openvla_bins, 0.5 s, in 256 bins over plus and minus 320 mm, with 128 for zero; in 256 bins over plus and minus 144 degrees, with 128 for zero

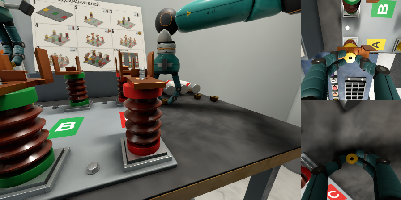R 51 -6 420, 1 95 30, 97 6 -22, 21, tips 0 -19 146, 12 19 147, -12 19 147. L -362 -102 292, 0 96 28, 28 27 -92, 20, tips 0 19 146, 12 -18 146, -12 -18 147. Base. Camera 142, 0 -96 -29

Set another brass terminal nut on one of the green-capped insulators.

128 128 128 128 128 128 8 128 131 126 128 126 127 128 126 127 128 127 127 128 108 122 55 128 130 128 128 127 128 128 127 128 128 128 128
